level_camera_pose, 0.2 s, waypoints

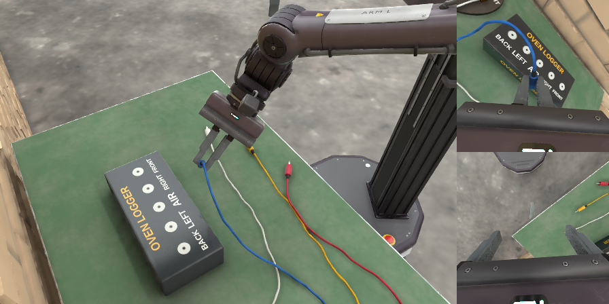R 102 394 844, 0 100 0, -4 0 -100, 110. L -46 526 461, -56 72 -41, -82 -42 37, 12. Camera 683, 0 74 68, 100 0 0
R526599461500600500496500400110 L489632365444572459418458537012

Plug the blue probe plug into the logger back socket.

L487631358443566451419465547000
